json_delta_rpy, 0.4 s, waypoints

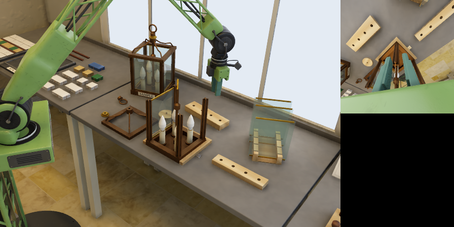R 861 -82 264, 0 1 -100, 2 -100 -1, 26. Base. Camera 258 -1290 1029, 27 80 -54, 95 -31 2

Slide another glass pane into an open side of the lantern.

{"arm": {"position": {"x": 105.5, "y": -104.1, "z": -2.1}, "rotation": {"roll": 0.4, "pitch": -0.3, "yaw": -18.5}}, "base": {"forward": -0.1, "left": 0.1, "turn_left": 0.0}}
